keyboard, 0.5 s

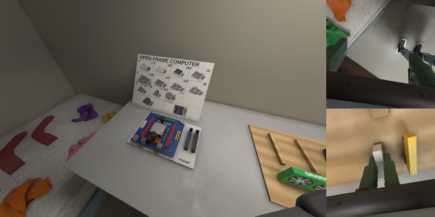R 647 407 5, 0 100 -1, 94 0 -35, 12. L -491 341 54, 0 100 -1, 99 0 17, 110. Base. Camera 443, 0 66 75, 100 0 0

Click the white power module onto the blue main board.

R> a15 r49 w42 x5
